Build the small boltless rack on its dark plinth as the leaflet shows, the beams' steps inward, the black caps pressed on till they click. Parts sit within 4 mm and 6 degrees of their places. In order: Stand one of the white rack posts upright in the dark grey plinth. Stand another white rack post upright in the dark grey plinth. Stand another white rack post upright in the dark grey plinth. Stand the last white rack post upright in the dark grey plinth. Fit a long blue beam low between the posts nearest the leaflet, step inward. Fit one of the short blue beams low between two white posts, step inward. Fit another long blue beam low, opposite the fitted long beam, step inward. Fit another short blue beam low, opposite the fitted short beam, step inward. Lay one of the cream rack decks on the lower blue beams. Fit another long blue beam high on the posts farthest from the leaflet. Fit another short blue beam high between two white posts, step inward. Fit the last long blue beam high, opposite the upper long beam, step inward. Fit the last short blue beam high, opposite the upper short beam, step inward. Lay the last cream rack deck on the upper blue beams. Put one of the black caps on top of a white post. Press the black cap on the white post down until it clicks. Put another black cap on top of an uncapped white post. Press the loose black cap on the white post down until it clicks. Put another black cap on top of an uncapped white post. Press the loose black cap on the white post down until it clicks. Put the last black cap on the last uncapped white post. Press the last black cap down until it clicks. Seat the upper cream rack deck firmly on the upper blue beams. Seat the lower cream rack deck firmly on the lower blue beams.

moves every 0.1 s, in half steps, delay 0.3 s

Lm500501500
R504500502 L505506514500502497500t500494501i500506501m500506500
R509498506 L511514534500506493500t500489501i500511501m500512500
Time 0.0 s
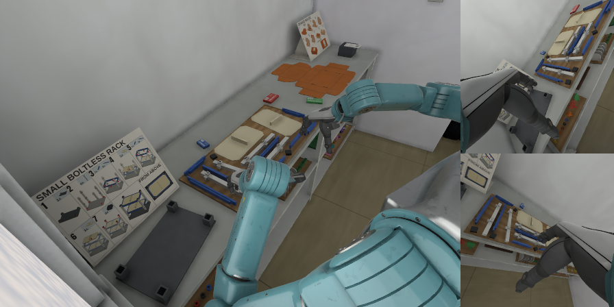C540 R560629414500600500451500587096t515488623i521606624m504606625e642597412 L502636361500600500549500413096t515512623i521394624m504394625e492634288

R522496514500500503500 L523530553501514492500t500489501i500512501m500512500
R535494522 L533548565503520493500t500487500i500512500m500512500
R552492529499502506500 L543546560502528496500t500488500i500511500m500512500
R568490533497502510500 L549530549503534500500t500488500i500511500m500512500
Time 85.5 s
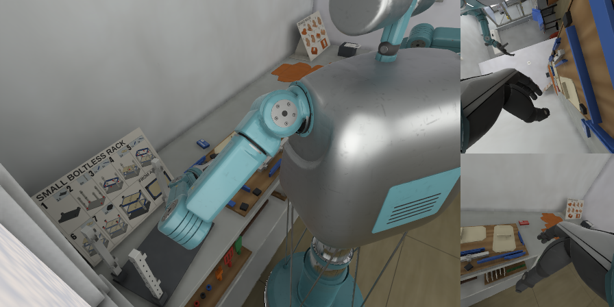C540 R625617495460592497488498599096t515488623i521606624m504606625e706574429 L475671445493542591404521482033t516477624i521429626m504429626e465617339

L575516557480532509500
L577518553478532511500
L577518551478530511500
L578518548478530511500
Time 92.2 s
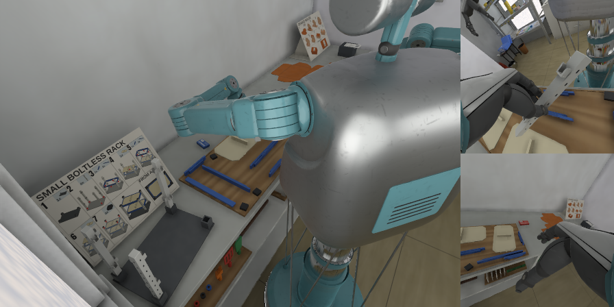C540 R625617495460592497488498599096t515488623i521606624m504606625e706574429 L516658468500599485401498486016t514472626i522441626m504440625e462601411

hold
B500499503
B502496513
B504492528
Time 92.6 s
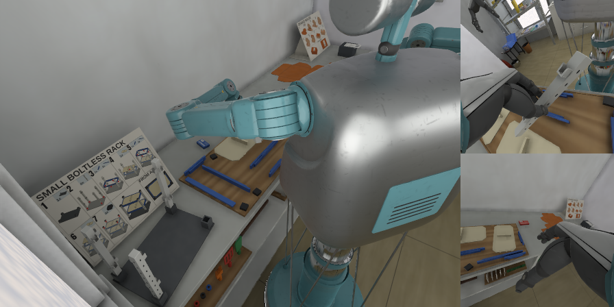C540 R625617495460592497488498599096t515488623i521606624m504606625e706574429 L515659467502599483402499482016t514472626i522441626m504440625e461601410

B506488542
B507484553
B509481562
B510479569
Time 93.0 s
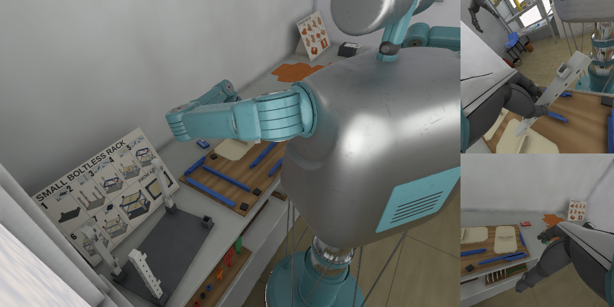C540 R620617499461592494482498598096t515488623i521606624m504606625e704574441 L512659464503599484403499477016t514472626i522441626m504440625e462601403

B511478572
B511479572
B510480569
B509482562
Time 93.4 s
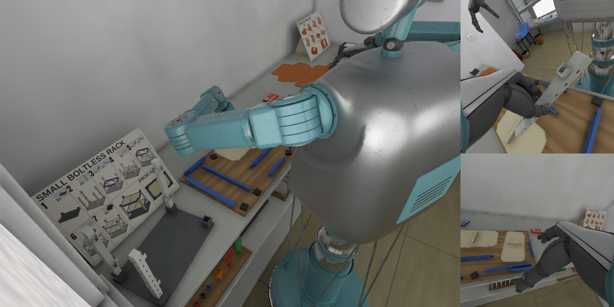C540 R599617513463592486461498592096t515488623i521606624m504606625e696574471 L502659455506599485410499456016t514472626i522441626m504440625e466601386

B508484553
B506487542
B504491530
B502496515
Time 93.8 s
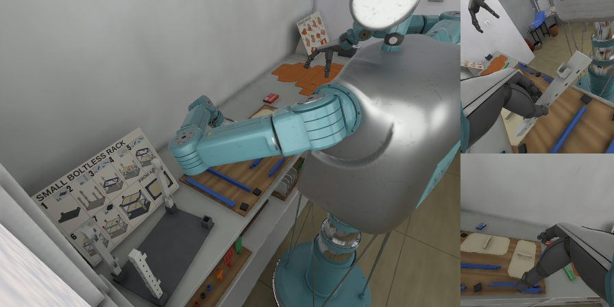C540 R581617520466592479445498584096t515488623i521606624m504606625e682574498 L495659446509599486419499441016t514472626i522441626m504440625e473601370

hold
hold
hold
hold
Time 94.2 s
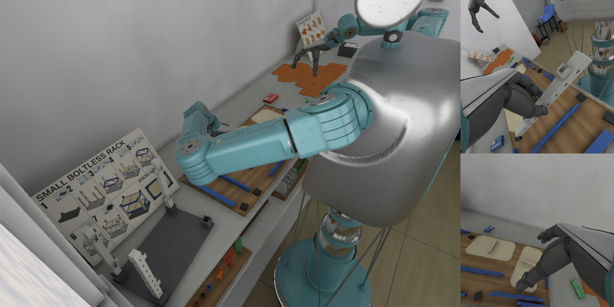C540 R573617522468592477439498579096t515488623i521606624m504606625e677574506 L493659442510599487424499435016t514472626i522441626m504440625e475601365

hold
hold
L503496500499492496500
L507492500499484491500
L513490501498476484500
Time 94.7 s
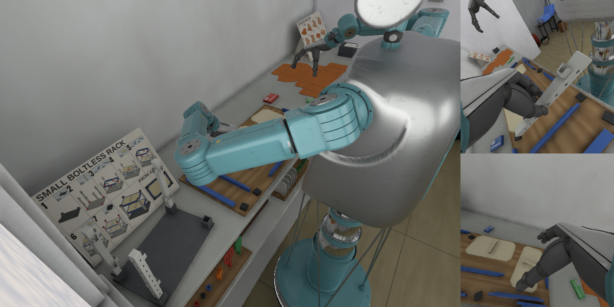C540 R573617522467592477439498579096t515488623i521606624m504606625e677574505 L493659442510599487424499435016t514472626i522441626m504440625e475601366

L521490502499472481500
L533492509501470480500
L539494514504470478500
L536496513503468476500
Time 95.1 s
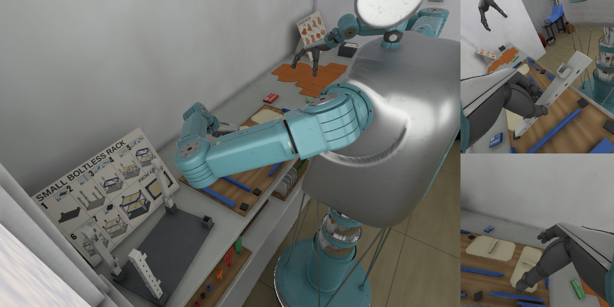C540 R573617522467592477439498579096t515488623i521606624m504606625e677574505 L495658442520597488433504426016t513472626i522441626m504440625e475602362

L527496508503468476500
L516496501504468478500
L504496495505468479500
L496496491505468479500
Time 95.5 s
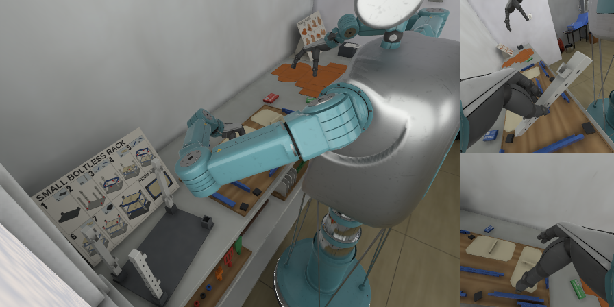C540 R573617522467592477439498579096t515488623i521606624m504606625e677574505 L504656445537593495453514413016t513472626i522441626m504440625e477605357

L494498487505468479500
L490498485505466479500
L486500480505466479500
L482500478505468479500
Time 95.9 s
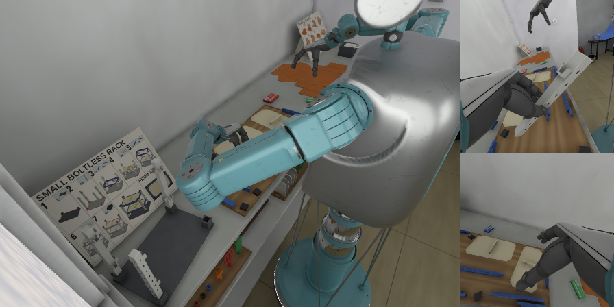C540 R573617522467592477439498579096t515488623i521606624m504606625e677574505 L505655444550586508477523405016t513472626i522442626m504440625e478607347

L479500478505468479500
L477500475506466481500
L474502467506466481500
L471504462506466481500
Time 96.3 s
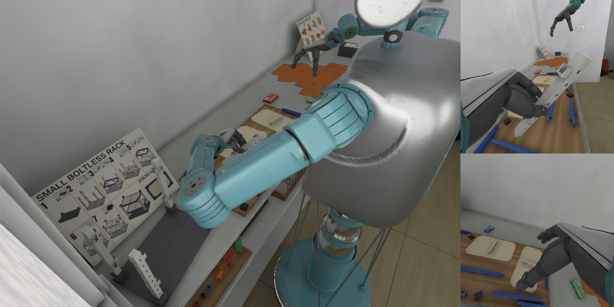C540 R573617522467592477439498579096t515488623i521606624m504606625e677574505 L502655441559577525504528404016t513472626i522442626m504440625e481607337

L466504458503466480500
L464504452503466480500
L460504447506468481500
L457504440506468481500
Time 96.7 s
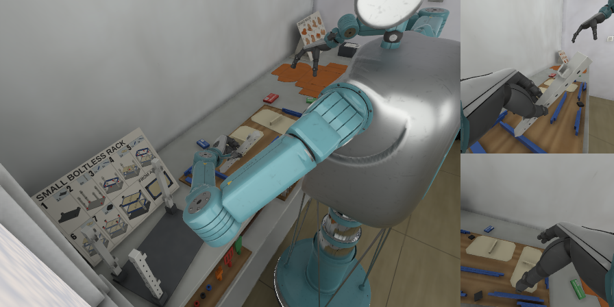C540 R573617522467592477439498579096t515488623i521606624m504606625e677574505 L495655433560566545535529411016t513472626i522442626m504440625e487606325

L455504434503466480500
L455504429503466480500
L454502425504468478500
L453500420505468477500e547490452
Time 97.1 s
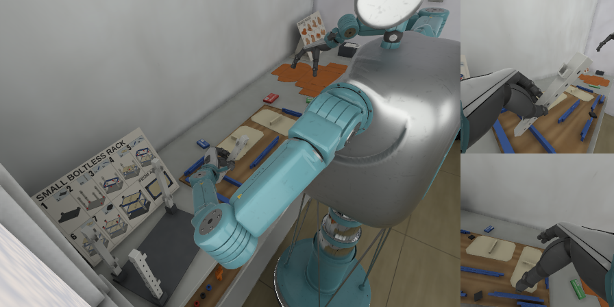C540 R573617522467592477439498579096t515488623i521606624m504606625e677574505 L487655423557557559556526421016t513472626i522442626m504440625e494605313

L453498420504468478500e546486455
L450494415503470476500e538478461
L447490415504474475500
L455490426505478477500
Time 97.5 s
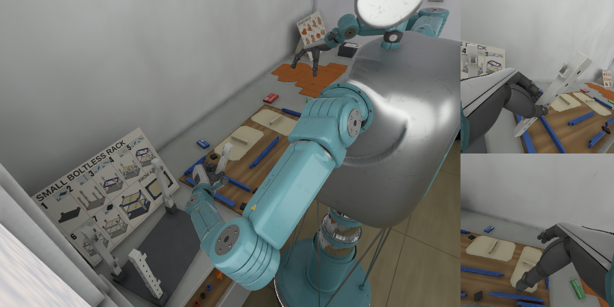C540 R573617522467592477439498579096t515488623i521606624m504606625e677574505 L477655408549547573576517438016t513472626i522442626m504440625e503602303

L465494444504482478500
L480504465503488483500
L491514484503494490500
L498516494501498494500
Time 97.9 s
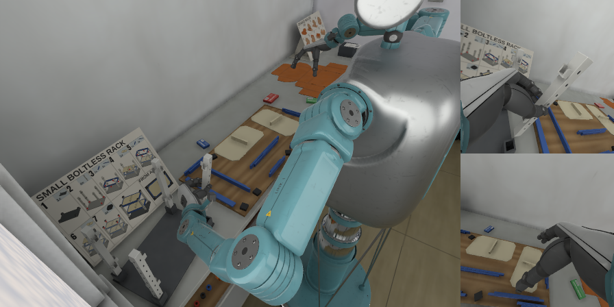C540 R573617522467592477439498579096t515488623i521606624m504606625e677574505 L467653392542538583588505453016t513472626i522442626m504440625e508597298

L499510498500498497500
L499504498
hold
hold
